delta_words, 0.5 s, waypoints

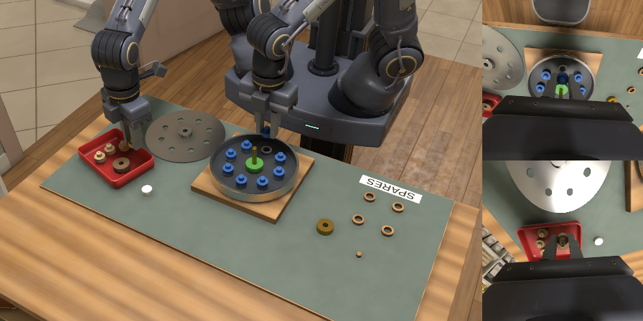R -239 747 855, 0 100 0, 69 0 -72, 22. L 50 719 856, 0 100 0, 87 0 -49, 22. Base. Camera 822, -1 69 73, 100 1 0

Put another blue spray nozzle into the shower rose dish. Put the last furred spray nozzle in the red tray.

R right 2 near 1 close 22 L right 1 near 2 close 22 B500500500
